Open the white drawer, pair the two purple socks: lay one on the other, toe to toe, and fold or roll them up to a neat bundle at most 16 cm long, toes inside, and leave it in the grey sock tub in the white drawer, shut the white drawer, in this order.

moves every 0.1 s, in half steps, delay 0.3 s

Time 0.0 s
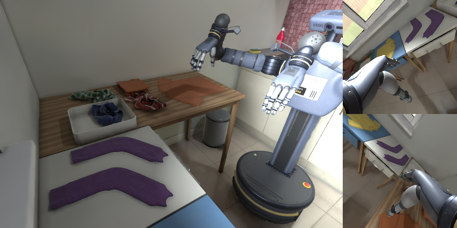C532 R541571476500600500425500434096t515488623i521606624m504606625r487607622l472604602e570571555 L592578396500600500575500566096t515512623i521394624m504394625r487393622l472396602e676557372

hold
R500496500 L500496500
R500484500e500486500 L500486500e500486500
R500470500e501470501 L500470500e500470500
R503456500e500460500 L503456500e500458500
R503448500e499454496 L503448500e500452503
R500452500e499458496 L500452500e500456503
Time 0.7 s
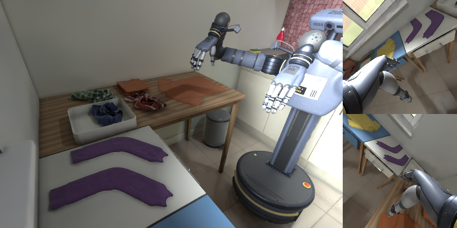C532 R541568476500600500425500434096t515488623i521606624m504606625r487607622l472604602e570570555 L592576396500600500575500566096t515512623i521394624m504394625r487393622l472396602e675556372

R500462500e499464499 L500462500e499462501
R500464500e500464500 L500464500e499464499
R500460500e501458501 L500460500e501460499
R500460500e501460501 L500460500e500460500
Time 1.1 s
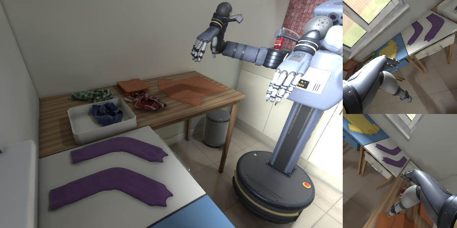C532 R541558476500600500425500434096t515488623i521606624m504606625r487607622l472604602e570561554 L592566396500600500575500566096t515512623i521394624m504394625r487393622l472396602e676546372

R500460500e500462500 L501460499e500462500
R500462500e500462500 L500464500e500462500
R500464500e500462500 L500464500e500462500
R501462499e500462500 L500462500e500462500
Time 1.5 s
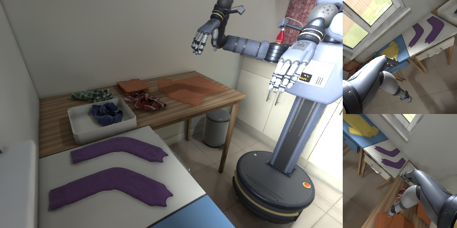C532 R541550476500600500425500434096t515488623i521606624m504606625r487607622l472604602e570553554 L592557396500600500575500566096t515512623i521394624m504394625r487393622l472396602e675538372

R503462500e501462501 L501462501e500464500
R501472501e501468504 L500472500e500468497
R500486500e501480507 L500486500e502480496
hold
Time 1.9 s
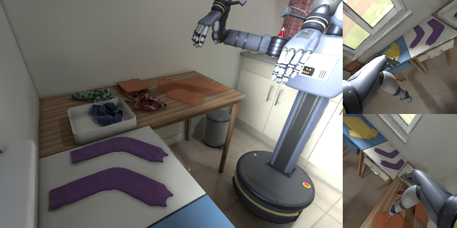C532 R541542476500600500425500434096t515488623i521606624m504606625r487607622l472604602e570545554 L592549396500600500575500566096t515512623i521394624m504394625r487393622l472396602e675530372

hold
hold
hold
hold
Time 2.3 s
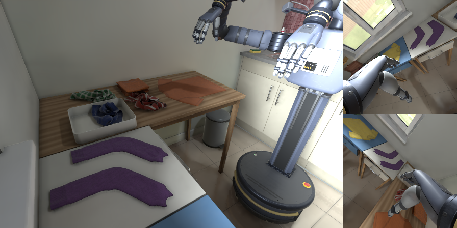C532 R541539476500600500425500434096t515488623i521606624m504606625r487607622l472604602e570540555 L592547396500600500575500566096t515512623i521394624m504394625r487393622l472396602e676525372

B507500496
B520500488
B536499477
R487506495 B548499470
L487506495 B554498467
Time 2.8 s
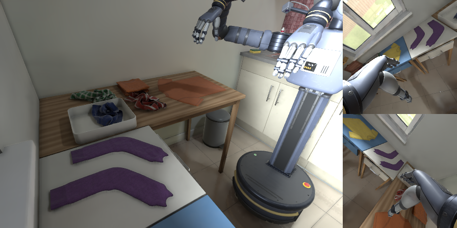C532 R541538477500600500425500434096t515488623i521606624m504606625r487607622l472604602e569540554 L591546396500600500575500566096t515512623i521394624m504394625r487393622l472396602e671525370

B554498467
B548499470
B537499479
B522500487
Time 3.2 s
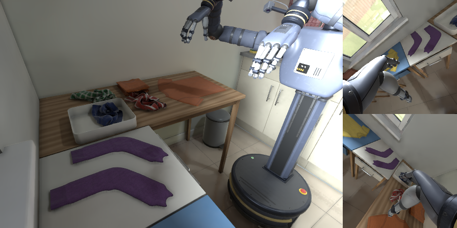C532 R525539477500600500420500440096t515488623i521606624m504606625r487607622l472604602e561540553 L569547393500600500580500560096t515512623i521394624m504394625r487393622l472396602e651525362

R508496500 L508496500
hold
hold
hold
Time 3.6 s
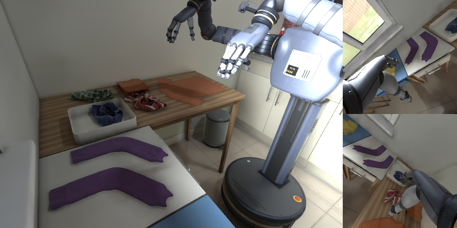C532 R511540478500600500416500446096t515488623i521606624m504606625r487607622l472604602e553540552 L549547391501600500584499554096t515512623i521394624m504394625r487393622l472396602e629525355

L496502498
hold
hold
hold
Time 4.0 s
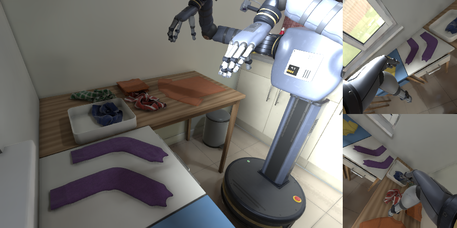C532 R513539479500600500416500446096t515488623i521606624m504606625r487607622l472604602e553540552 L551546392500600500584500554096t515512623i521394624m504394625r487393622l472396602e629525355

hold
hold
hold
L498502504503500500500
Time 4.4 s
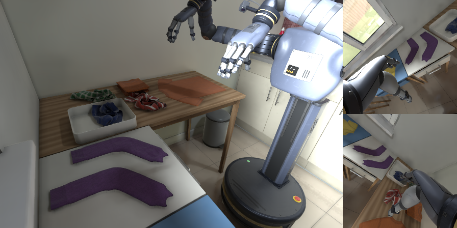C532 R512539478500600500416500446096t515488623i521606624m504606625r487607622l472604602e553540552 L551546392500600500584500554096t515512623i521394624m504394625r487393622l472396602e629525355

L498506513510500502500
L496510522518502502500e500506497
L494514532525502501500e506502495
L494514541534500502500e503506494
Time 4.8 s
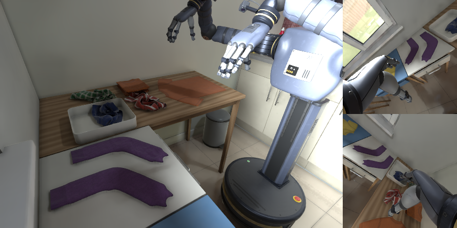C532 R512539478500600500416500446096t515488623i521606624m504606625r487607622l472604602e553540552 L550547392500600502584499554096t515512623i521394624m504394625r487393622l472396602e629526355

L495514551542498502500e506508492
L497512562551498502500e509510489
L497508571559496500500e506518489
L498498575568492497500e506518489
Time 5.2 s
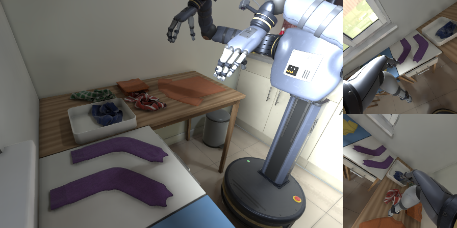C532 R512539478500600500416500446096t515488623i521606624m504606625r487607622l472604602e553540552 L549549399499598519584491553096t515512623i521394624m504394625r487393622l472396602e629527354

L501488578575486493500e509520486
L502474577584482488500e509520486
L500458571591480484500e509522486
L495444559597476476500e513522485
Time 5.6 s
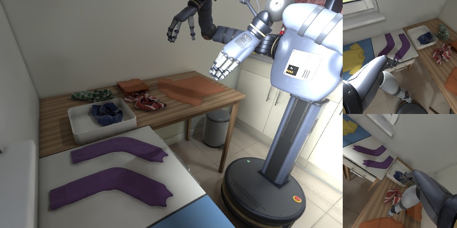C532 R512539478500600500416500446096t515488623i521606624m504606625r487607622l472604602e553540552 L548550418497577563582465546096t515512623i521394624m504394625r487393622l472396602e631531351

L490432542603472471500e513524485
L481424520609468462500e513526485
L473418495612464454500e513530485
L463424469614464450500e518526484
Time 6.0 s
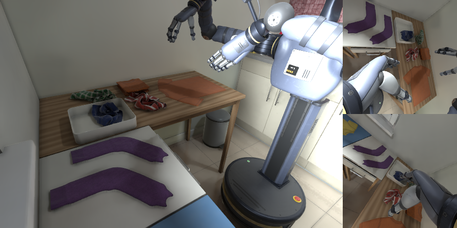C532 R512539478500600500416500446096t515488623i521606624m504606625r487607622l472604602e553540552 L548540432492530595571434527096t515512623i521394624m504394625r487393622l472396602e633534349

L456436448617464444500e515526487
L454456447619468437500e505530493
L462482470618478430500e496528501
L469510496617486423500
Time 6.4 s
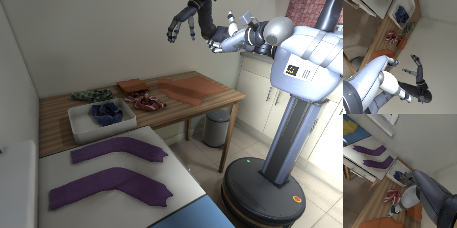C532 R512539478500600500416500446096t515488623i521606624m504606625r487607622l472604602e553540552 L540519430460452578541415468096t515512623i521394624m504394625r487393622l472396602e637540345

L471540510614488417500
L477564513610488416500
L487590515603486414500
L498608521596484412500e481524515
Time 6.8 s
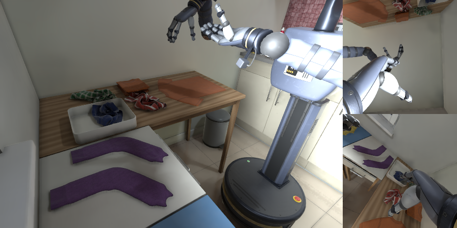C532 R512539478500600500416500446096t515488623i521606624m504606625r487607622l472604602e553540552 L530516422420443517513455411096t515512623i521394624m504394625r487393622l472396602e634546347

L512620527589482411500
L527626532579480412500e484518515
L544626536568478414500e484520518
L559622538559476416500e485518516
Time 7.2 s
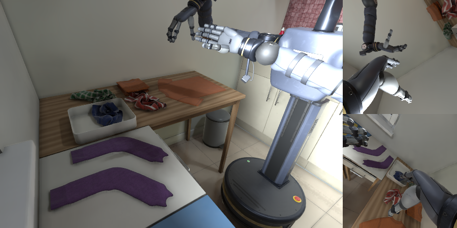C532 R512539478500600500416500446096t515488623i521606624m504606625r487607622l472604602e553540552 L527535425401496486513514402096t515512623i521394624m504394625r487393622l472396602e631551349

L571614536550474422500e488520514
L578604535539474427500e487514515
L581590532530476432500e488514514
L579576528523478439500e490512512
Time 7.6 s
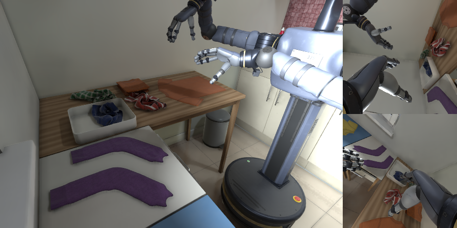C532 R512539478500600500416500446096t515488623i521606624m504606625r487607622l472604602e553540552 L536565432423563487548543424096t515512623i521394624m504394625r487393622l472396602e627555353

L577562522517478447500e491512511
L571550516511482455500e494512508
L560540513507486464500e494506508
L549530509504488469500e492502510
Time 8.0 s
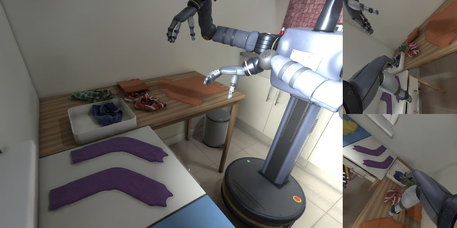C532 R512539478500600500416500446096t515488623i521606624m504606625r487607622l472604602e553540552 L557588440470595497581523447096t515512623i521394624m504394625r487393622l472396602e625560356

L536520507501492477500
L522510504501494486500
L511504501
hold
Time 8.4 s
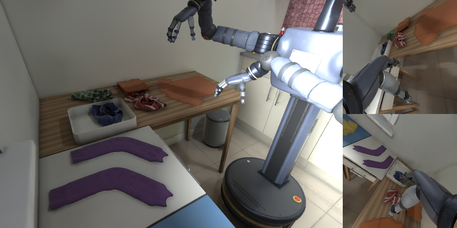C532 R512539478500600500416500446096t515488623i521606624m504606625r487607622l472604602e553540552 L570596443496600500590503457096t515512623i521394624m504394625r487393622l472396602e624561358

hold
hold
hold
R502500496496500498500
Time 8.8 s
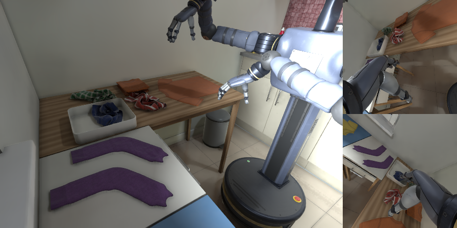C532 R512539478500600500416500446096t515488623i521606624m504606625r487607622l472604602e553540552 L573597443500600500591500458096t515512623i521394624m504394625r487393622l472396602e623561358

R505502487490502495500
R511502479485502492500
R514502471479504489500
R517500465472506485500e507500510
R523498460466506480500e511504517
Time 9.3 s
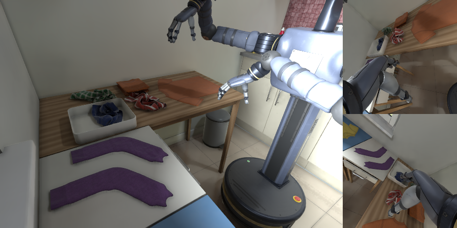C532 R513539477502600495415499447096t515488623i521606624m504606625r487607622l472604602e553540552 L572597443500600500591500458096t515512623i521394624m504394625r487393622l472396602e623561358

R529494455459508473500e512508519
R533488451453510467500e509506513
R536480448449512460500e511506515
R539472448447514451500e513508520
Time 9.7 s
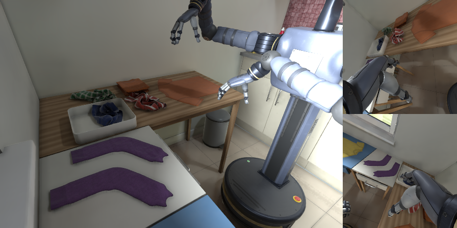C532 R519539466517594469413500451096t515488623i521606624m504606625r487607622l472604602e555542555 L572597443500600500591500458096t515512623i521394624m504394625r487393622l472396602e623561358

R539464454443516444500e515508519
R537452458441518435500e515508519
R531442466440520425500e517510522
R522432474439520415500e519508523
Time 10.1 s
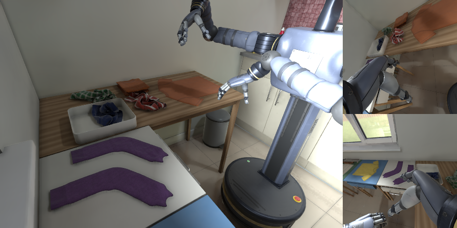C532 R526533455537570439410510457096t515488623i521606624m504606625r487607622l472604602e556543557 L572597443500600500591500458096t515512623i521394624m504394625r487393622l472396602e623561358

R510428488436520407500
R494426500437520398500
R477428513437518392500
R459436524437516387500
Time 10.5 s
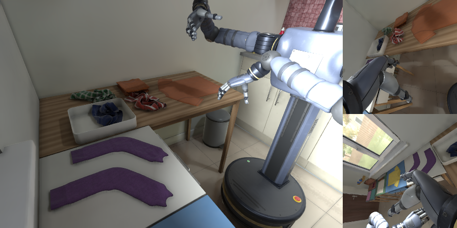C532 R533518447550509414419542458096t515488623i521606624m504606625r487607622l472604602e560544562 L572597443500600500591500458096t515512623i521394624m504394625r487393622l472396602e623561358

R451458523440510381500
R447484513445504377500
R442510507448500374500
R437530509448498374500
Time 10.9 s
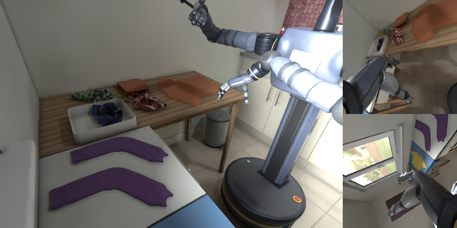C532 R524500452508434425469570435096t515488623i521606624m504606625r487607622l472604602e565547567 L572597443500600500591500458096t515512623i521394624m504394625r487393622l472396602e623561358

R436548513449500376500
R437566514450502377500 L500500500
R444580516450504380500
R453598513452508382500
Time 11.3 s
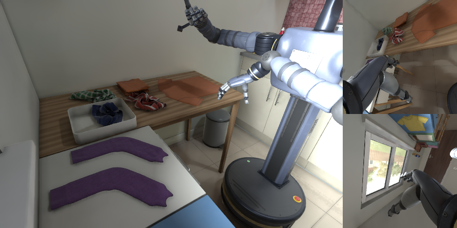C532 R510504454449431450520547414096t515488623i521606624m504606625r487607622l472604602e565548567 L572597443500600500591500458096t515512623i521394624m504394625r487393622l472396602e623561358

R463606515453512386500
R475612514454516393500
R488612516456520399500e500502500
R498610515460524403500e500500503
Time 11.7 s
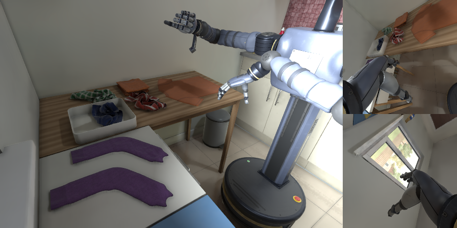C532 R497524458406484470532486406096t515488623i521606624m504606625r487607622l472604602e565549567 L572597443500600500591500458096t515512623i521394624m504394625r487393622l472396602e623561358

R508606517464526411500e500500503
R516602515468526421500e501504501
R520592516473528429500e501502504
R526584517477528434500
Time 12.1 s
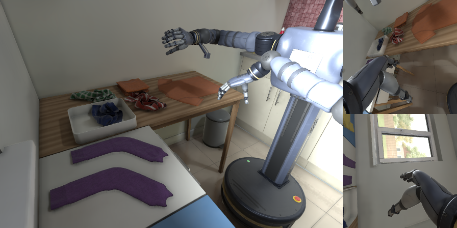C532 R495551462414547480491447416096t515488623i521606624m504606625r487607622l472604602e566550568 L572597443500600500591500458096t515512623i521394624m504394625r487393622l472396602e624561358

R528572515481528444500
R526562514485526451500
R525552512489522458500
R524542511492518467500
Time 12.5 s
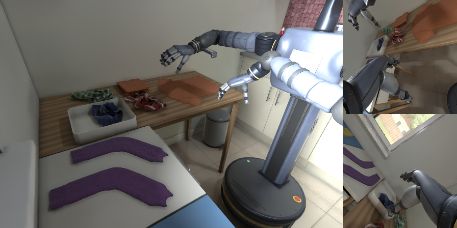C532 R501572466444581482447448433096t515488623i521606624m504606625r487607622l472604602e566550568 L572597443500600500591500458096t515512623i521394624m504394625r487393622l472396602e624561358

R519532509494516476500
R514522506496512484500
R507512502499506490500
hold
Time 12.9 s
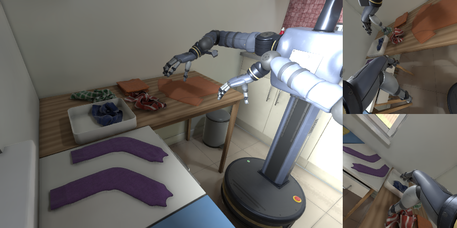C532 R507584469467593482423463449096t515488623i521606624m504606625r487607622l472604602e566551568 L572597443500600500591500458096t515512623i521394624m504394625r487393622l472396602e624561358

R500498500
hold
hold
R503506494499500501500t500504501i500496501m500496500r500496500l500497502 L505500490500498500500t500496501i500504501m500504500r500504500l500503502
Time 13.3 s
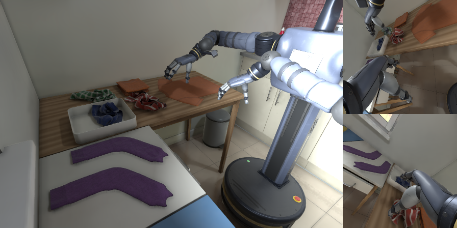C532 R508585469471594482420466451096t515488623i521606624m504606625r487607622l472604602e566551568 L572597443500600500591500458096t515512623i521394624m504394625r487393622l472396602e624561358

R505514487497500503500t500512501i500488501m500488500r500488500l500491505 L508498479500496500500t500489501i500512501m500512500r500512500l500509505
R508524476497500506500t500511501i500488501m500488500r500488500 L516496461500492500500i500512501m500512500r500512500
R513534467495500510500t500513500i500488500m500488500r500488500l501491504 L524496443500488500500t500487500i500512500m500512500r500512500l501509504
R520548457494500511500t500511500i500489500m500488500r500488500l501490503 L532494422500482500500t500488500i500511500m500512500r500512500l501510503
R522556450492500512500t500512500i500489500m500488500r500488500l501491502 L538492408500478500500t500487500i500511500m500512500r500512500l501509502
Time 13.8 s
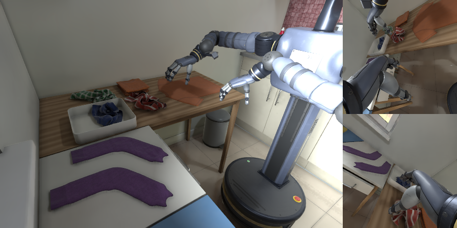C532 R509588467469593481421463452083t515498624i521595626m504597625r488597622l472597606e565552567 L574597439500600500592500461083t515503624i521405626m504404625r488403622l472403606e627561354

R524560446492500512500t500514500i500489500m500488500r500488500l500488501e471534462 L541492400500478500500t500486500i500511500m500512500r500512500l500512501
R524562446492498512500t500512500i500489500m500488500r500488500l500487500e472540455 L541494397500478500500t500488500i500511500m500512500r500512500l500513500
R522558444491498514500t500510500i500488500m500488500r500488500l500488500 L541492397500476500500t500490500i500512500m500512500r500512500l500512500
R524560446492500512500t500509500i500493500m500489500r500493500l500494500 L543492399500476500500t500499500i500502500m500501500r500506500l500505500
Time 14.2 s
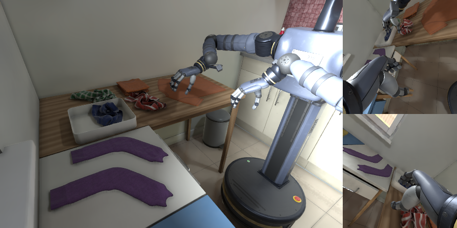C532 R512598458462590477424456453059t515509624i521583626m504584625r488584622l473587609e561557562 L581595423500600500596500473059t515490624i521417626m504416625r488416622l473413609e637561346

R522560447492500512500t500502500i500494500m500495500r500495500l500495500 L541492400499476499500t501487498i500507499m500503499r500504500l500503500e606484465
R521560446492500515500t500503500m500497500r500497500 L540492404500478497500t500497500i500502500m500503500e606482474
R521562446492500515500t500499500i500498500l500497500 L533492418500482500500e591482484
R524562446491500514500t500508498i500496499m500497499 L527496435500486500500t500493499i500506499m500503500l500501500
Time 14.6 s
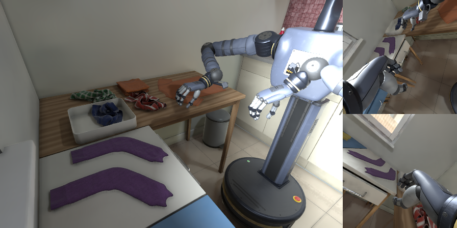C532 R518612445453583471429445456033t515522624i521571626m504569625r488572622l473574609e555571550 L591594398499600500600501493039t515480624i521427625m504425625r488428622l473425609e665559333

R522560447492500512500t500503500i500499500m500499500r500499500 L519498456499490499500t500501500i500501500
R521560446492500512500t500506499i500496499m500498499 L511496471499492499500i500499500
R521562446491500514500t500499501i500501500m500501500e511556438
R522562447491500514500 L502500496
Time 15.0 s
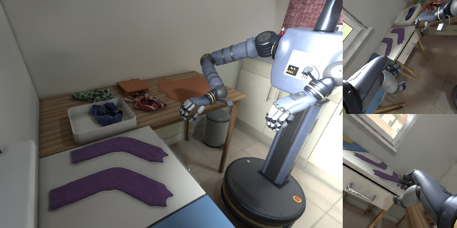C532 R522623434446577466434436459027t515525624i521568625m504568625r488569622l473571609e555582541 L597593384499600500600501503027t515473624i521432625m504430625r488429622l473427609e680556331

R524560446492500512500
R522560447492500512500
R515558448492498512500
R508556452494498511500e523536439
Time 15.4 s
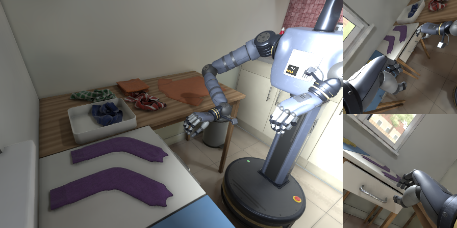C532 R526638421438568461442427464027t515526624i521568625m504568625r488569622l473571609e559597524 L598592381500600500600500506031t515476624i521430625m504430625r488429622l473427609e683556331

R496552457495500507500e517526441
R482546462497500506500
R472540469
R466534474
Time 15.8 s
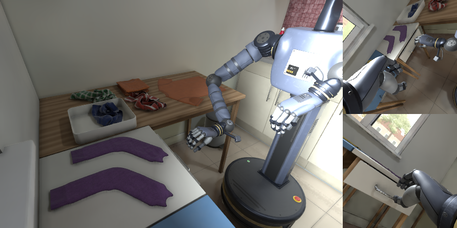C532 R528649411434562458448421467027t515526625i521568625m504568625r488569622l473571609e563604515 L598592382500600500600500506031t515476624i521430625m504430625r488429622l473427609e683556331

R467530479
R471526483
R478520488
R483514491
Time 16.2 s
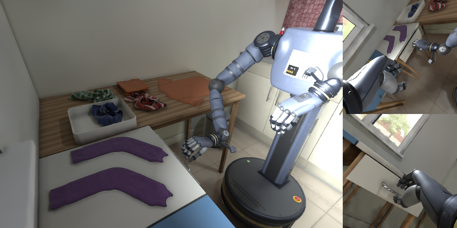C532 R521658404433560457449420468028t515526625i521568625m504568625r488569622l473571609e566608502 L598592382500600500600500506031t515476624i521430625m504430625r488429622l473427609e683556331

R490510492
R493506495
hold
hold
